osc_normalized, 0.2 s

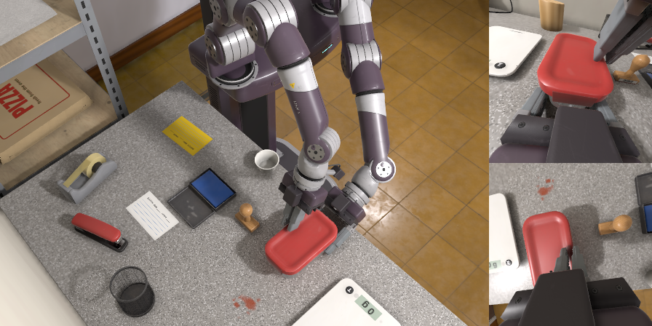R 457 -364 86, 3 -42 -91, -100 0 -3, 11. L 500 -321 18, -1 -94 -34, -100 1 0, 77. Camera 912 -819 1233, -46 35 -82, 66 75 -6

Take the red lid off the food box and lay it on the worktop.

[-0.004, 0.001, 0.066, 0.000, 0.000, 0.000, 1.00, 0.000, 0.000, 0.000, 0.000, 0.000, 0.000, -0.43]
